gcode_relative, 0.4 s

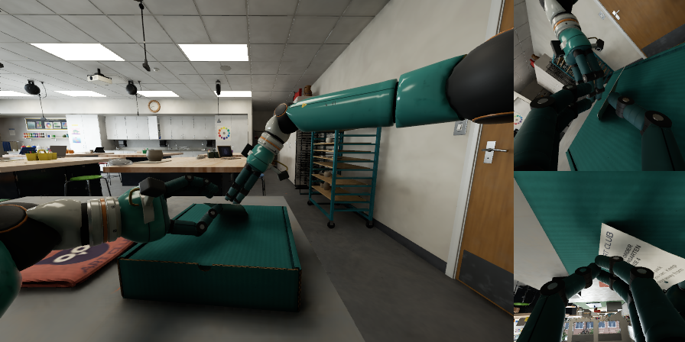R 618 32 115, 2 56 -82, -100 5 1, 0, tips 0 -6 145, 12 2 146, -12 3 146. L 532 68 135, 67 -74 -6, -50 -40 -77, 20, tips 0 19 145, 12 -18 147, -12 -18 146. Base. Head -3 8. Camera 197 -5 241, 99 -5 -14, -5 -100 0

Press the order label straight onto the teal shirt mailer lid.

T1 G91 G1 X-3.4 Y3.6 Z-6.6
T2 G91 G1 X-2.1 Y1.0 Z-8.4 A0.6 B1.7 C0.5 S20.1
